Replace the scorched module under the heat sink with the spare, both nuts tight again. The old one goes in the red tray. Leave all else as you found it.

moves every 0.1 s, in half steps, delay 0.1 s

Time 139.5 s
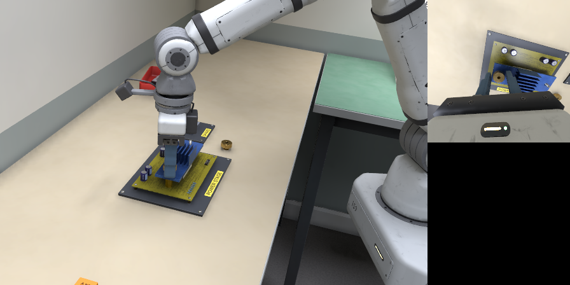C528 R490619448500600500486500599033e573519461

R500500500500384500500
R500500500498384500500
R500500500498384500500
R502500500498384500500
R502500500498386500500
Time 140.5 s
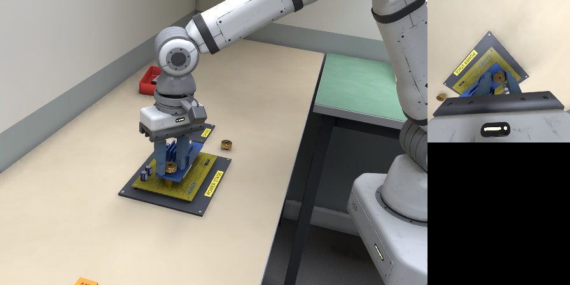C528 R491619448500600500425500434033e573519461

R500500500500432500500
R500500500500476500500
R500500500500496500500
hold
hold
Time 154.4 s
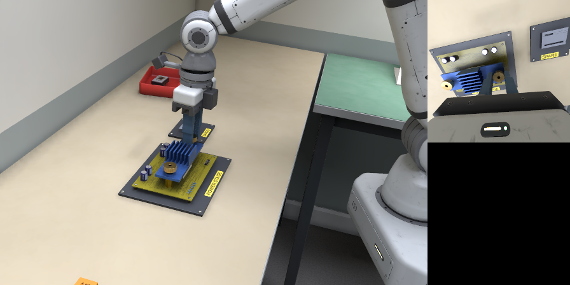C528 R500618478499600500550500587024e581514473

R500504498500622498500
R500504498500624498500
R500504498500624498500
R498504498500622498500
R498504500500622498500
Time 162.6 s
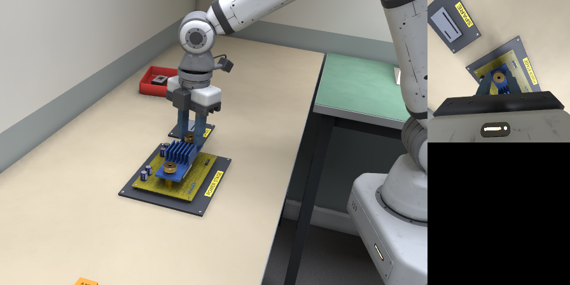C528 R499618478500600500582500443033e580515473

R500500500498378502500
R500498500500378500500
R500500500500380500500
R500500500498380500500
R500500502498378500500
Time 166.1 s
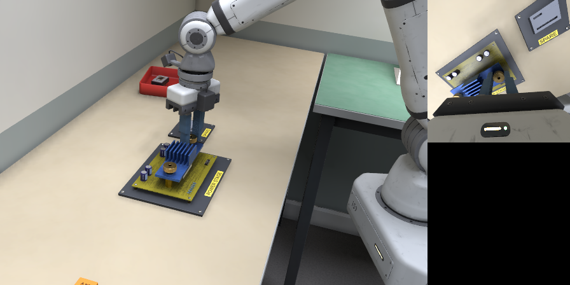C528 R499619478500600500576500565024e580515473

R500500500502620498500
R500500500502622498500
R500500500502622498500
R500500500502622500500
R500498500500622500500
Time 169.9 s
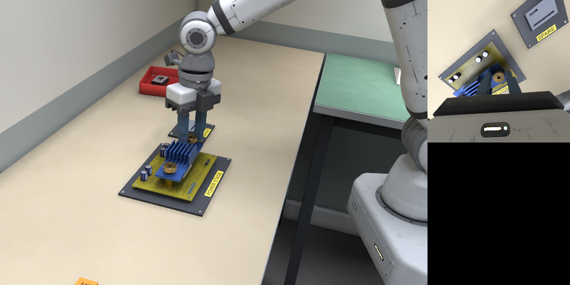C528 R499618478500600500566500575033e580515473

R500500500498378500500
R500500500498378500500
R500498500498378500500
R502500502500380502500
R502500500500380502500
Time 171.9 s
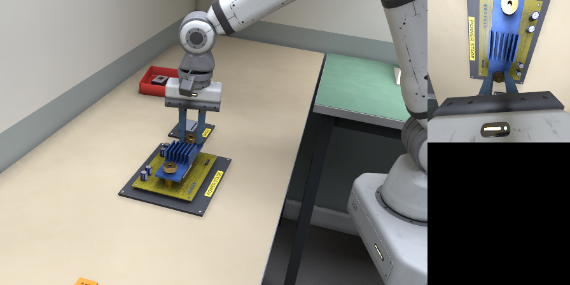C528 R499618478500600500402500519024e580515473

R500500500502622500500
R500500500502622500500
R500500500502622500500
R500500500502622500500
R500500500502622498500
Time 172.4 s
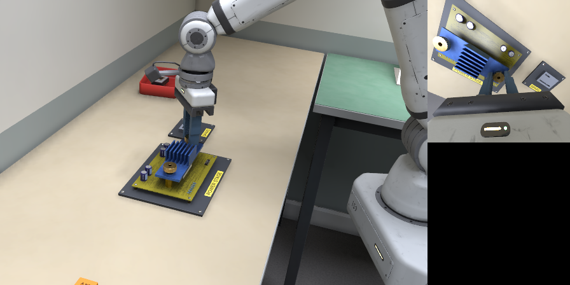C528 R499618478500600500474500597024e580515473

R500500500502622498500
R500498500502620500500
R500498500502620500500
R500498500502622500500
R500500500502622498500
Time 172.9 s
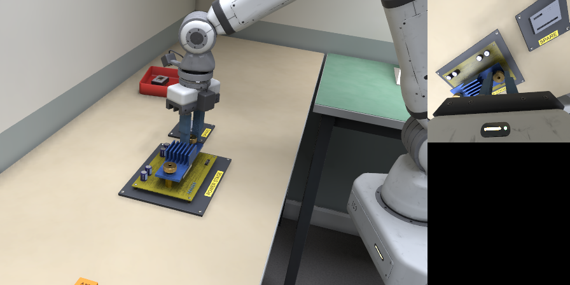C528 R499618478500600500576500565024e580515473

R500500500502622498500
R500500500502622498500
R500500500502622498500
R500500500502622498500
R500498500502622498500
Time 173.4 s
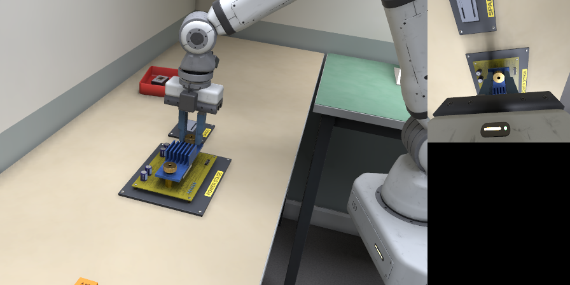C528 R499619478500600500591500460024e581515473

R500498500500622500500
R500498500500622500500
R500498500500594500500
R500498500500546500500
hold
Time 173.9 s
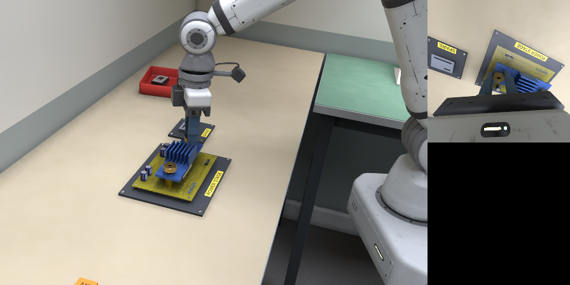C528 R499619478500600500518500402024e581515473

hold
R500498500500500500510
R500498500500500500508
hold
hold
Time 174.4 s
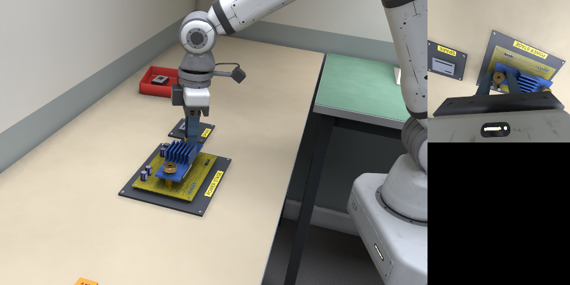C528 R499618478500600500516500401033e581515473

R500500500500492500500
R500500500500452500500
R500500500500410500500
R502500500500390500500
R502500500500386500500
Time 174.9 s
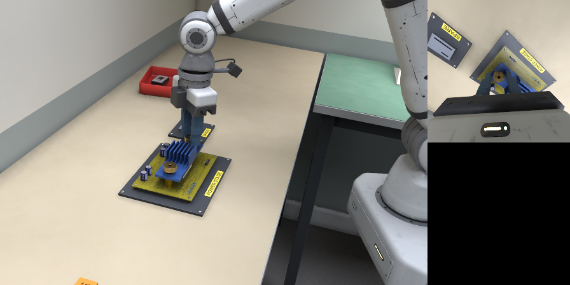C528 R499618478500600500557500418032e580515473

R500500500498384500500
R500500500498384500500
R500500500498384500500
R500500500500384500500
R500500500500384500500
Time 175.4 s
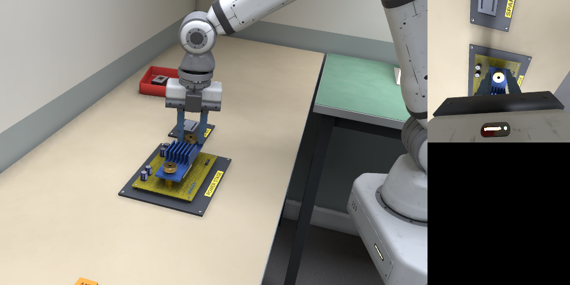C528 R499618478500600500599500511032e580515473

R500500500498384500500
R500498500498384500500
R500500500498386500500
R500500500500386500500
R500500500500384500500
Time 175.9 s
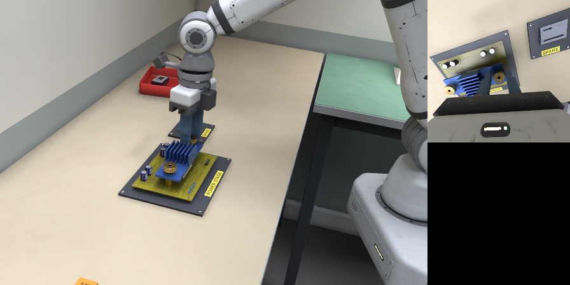C528 R499619478500600500539500592032e580515473

R500498500498384500500
R502500500498384500500
R502500500498384502500
R500500500500384502500
R500498502500384500500
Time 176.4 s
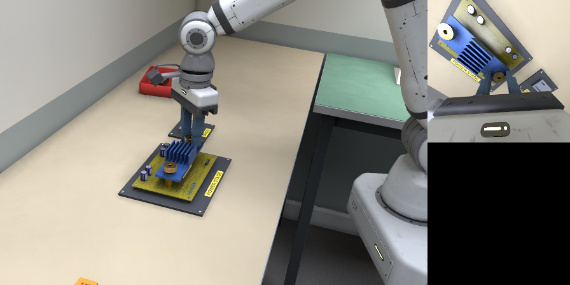C528 R499618478500600500437500578032e580515473

R500500500500384500500
R500500500498386500500
R500500500498386500500
R500500500498384500500
R500500500500384500500
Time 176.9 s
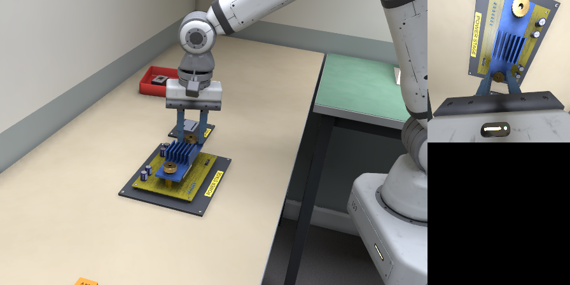C528 R499619478500600500401500483032e580515473

R500498500500384502500
R500498500498392502467
R502500500498432500500
R500500500500474500500
R500500500
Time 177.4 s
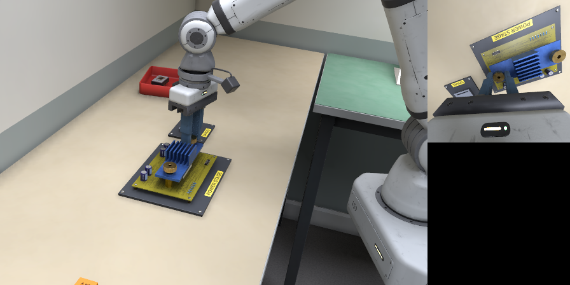C528 R499618478500600500447500415025e580515473

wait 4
R500502500
hold
hold
R500502500500550500500
R500502500502600500500
R500502500502620498500
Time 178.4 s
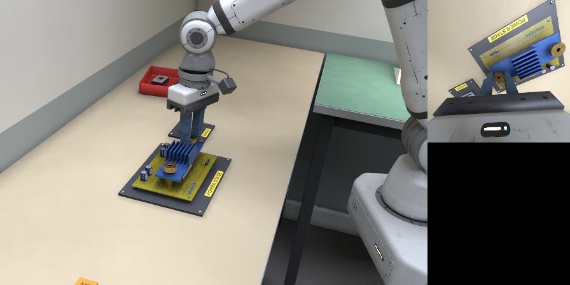C528 R499618478500600500429500430024e581515473

R500502500502622498500
R500502500502622498500
R500502500502622500500
R500502500502622498500
R500502500500622498500
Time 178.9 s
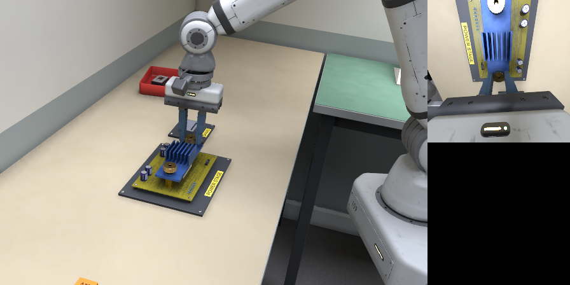C528 R499618478500600500406500534024e581515473

R500502500500622500500
R500502500500622500500
R500502500500620498500
R500502500502620498500
R500502500502622498500
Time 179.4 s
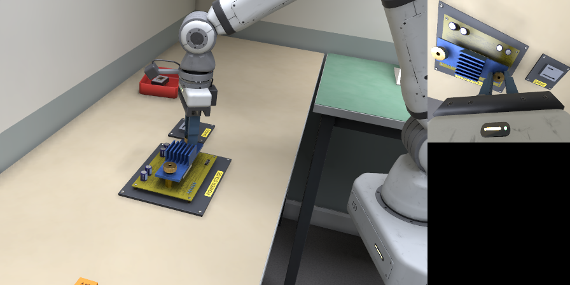C528 R499618478500600500489500599024e581515473

R500502500502622500500
R500502500502622500500
R500502500502622500500
R500502500502620500500
R500502500502620500500
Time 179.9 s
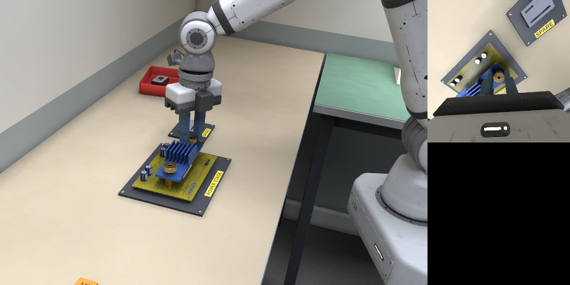C528 R499619478500600500585500552024e580515473

R500502500502622498500
R500502500502622498500
R500502500502618498500
R500502500500612500500
R500502500500604500500
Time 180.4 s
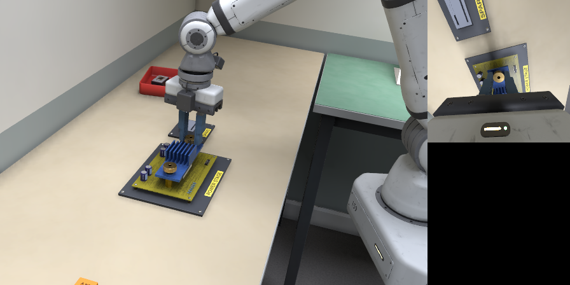C528 R499619478500600500585500448024e580515473

R500502500500594498500
R500502500500582498500
R500502500502568500500
R500502500502540500500
R500500500500514500500
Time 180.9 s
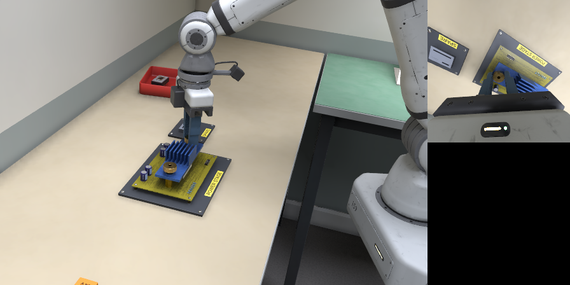C528 R499619478500600500529500404025e580515473

hold
hold
R500500500500510500500
R500500500500516500500
R500500500500512500500
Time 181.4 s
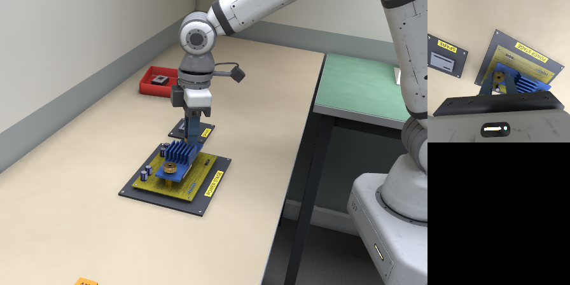C528 R499619478500600500522500403024e580515473

hold
hold
R500500500500502500510
R500500500500502500509
hold
hold
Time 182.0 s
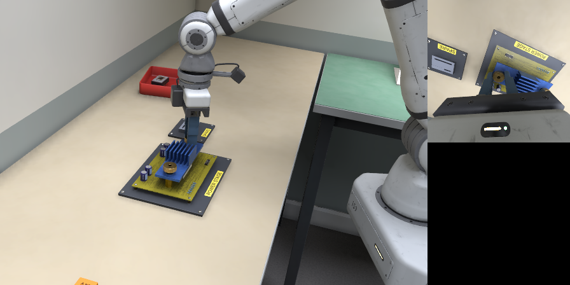C528 R499619478500600500519500402028e580515473

hold
R502490500
R502474500
R506450496500494502500
R511434487500486506500
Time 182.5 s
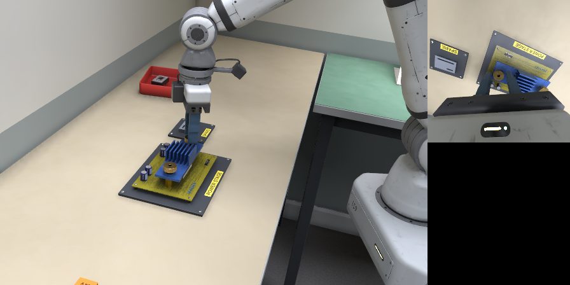C528 R500615478500600500519500402033e581514473

R529430472501468514500
R544436458503452522540
R555442449507442526540
R559444445511438527540
R559446445515438527540
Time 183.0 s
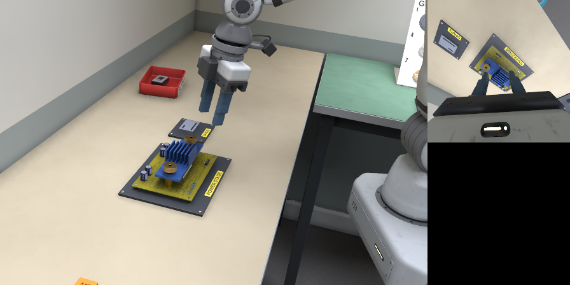C528 R510598468482598501554511416049e603506470

R557446445517440525540
R552452451517446523540
R544458458517454519538
R533470470513468513500
R519482481508480508500
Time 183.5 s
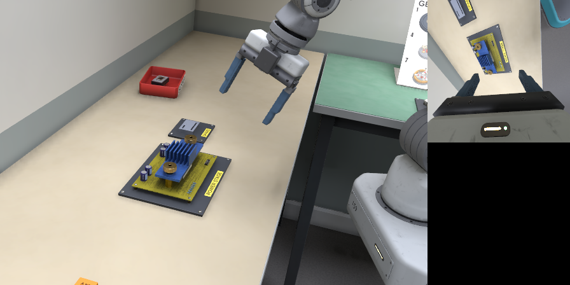C528 R524585455460592503582537455094e632503471

R508492492
R502496498500498502500
hold
R500500500500500500500
hold
